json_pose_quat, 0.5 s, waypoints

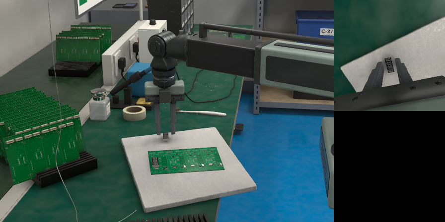R 348 637 44, 1 0 -100, 21 -98 0, 30. Camera -1114 341 694, 91 18 -37, 19 -98 -2
{"arm": {"position": [0.348, 0.637, 0.044], "rotation": [0.002, 0.995, 0.105, 0.003], "gripper": 0.030}}

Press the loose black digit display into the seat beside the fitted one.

{"arm": {"position": [0.348, 0.637, 0.034], "gripper": 0.024}}
